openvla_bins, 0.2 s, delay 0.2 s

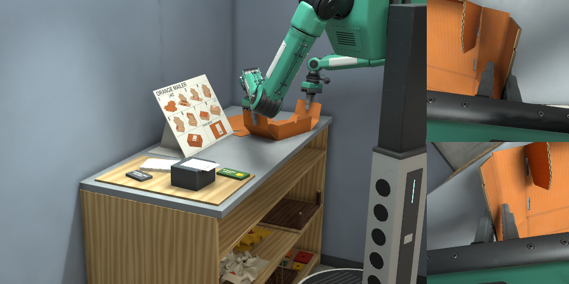R 458 -167 2686, -13 98 18, -71 3 -70, 12. L 191 -89 2448, 14 91 40, -72 37 -59, 12. Base. Camera 730, 0 -95 -30

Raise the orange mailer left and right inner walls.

142 113 138 115 124 141 116 113 122 113 142 132 114 116 128 128 128
